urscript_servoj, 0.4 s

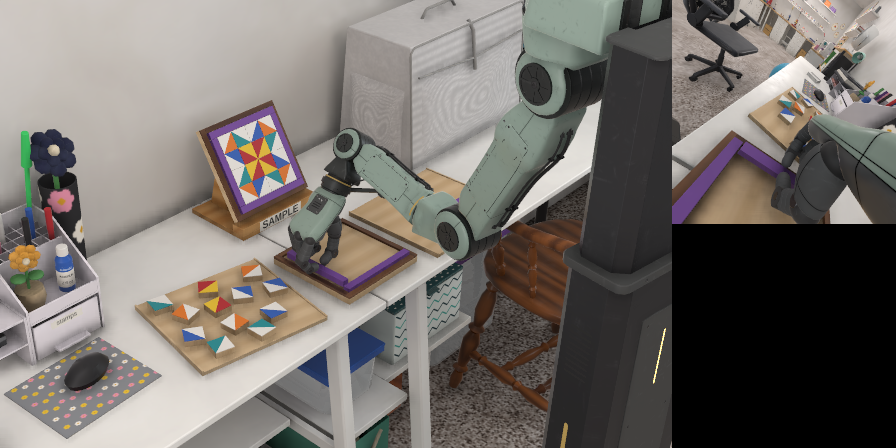R joints 2 20 80 38 -103 -90, 566 104 33, 1 0 -100, -11 99 0, 2, tips 22 40 129, 24 70 131, 8 54 76, -13 51 67. Torso joints 624. Base. Camera -896 1241 1283, 66 -54 -53, -63 -78 1
servoj([0.0317, 0.3492, 1.4016, 0.6579, -1.7941, -1.5787])
rq_move(250)
set_thumb([0.022, 0.040, 0.129])
set_index([0.024, 0.070, 0.131])
set_middle([0.008, 0.054, 0.076])
set_ring([-0.013, 0.051, 0.067])
set_torso([0.624])
set_base([0.000, 0.000, 0.0000])

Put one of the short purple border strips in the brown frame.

servoj([0.0298, 0.3400, 1.3929, 0.6555, -1.7780, -1.5877])
rq_move(254)
set_thumb([0.023, 0.045, 0.127])
set_index([0.025, 0.065, 0.129])
set_middle([0.008, 0.053, 0.076])
set_base([0.000, 0.000, -0.0001])
